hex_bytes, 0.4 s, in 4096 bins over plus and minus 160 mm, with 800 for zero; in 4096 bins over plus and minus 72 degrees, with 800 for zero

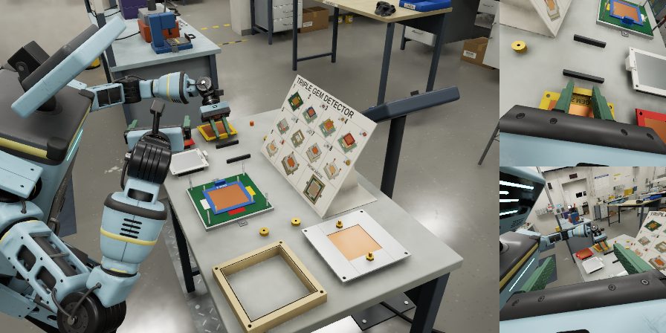R -229 413 841, -10 10 99, 100 1 10, 110. L -140 717 1344, 31 64 -70, -92 0 -40, 33. Base. Camera 749, -3 54 84, 100 5 0

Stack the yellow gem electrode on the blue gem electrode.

8008008008008008000009077F97257FB7FE802FFF800800800
